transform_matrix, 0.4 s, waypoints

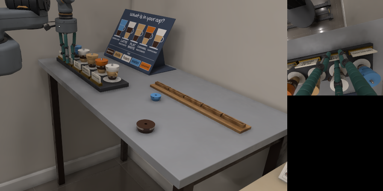R 472 409 48, 0 0 -100, -50 87 0, 32. Base. Camera -19 -889 444, 55 74 -39, 81 -58 5
matrix: -0.867 -0.498 0.001 0.472 -0.498 0.867 0.004 0.409 -0.003 0.003 -1.000 0.048; gripper: 0.032
base: 0.000 0.000 0.000

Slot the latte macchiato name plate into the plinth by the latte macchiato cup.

matrix: -0.867 -0.498 0.001 0.472 -0.498 0.867 0.005 0.408 -0.003 0.004 -1.000 0.084
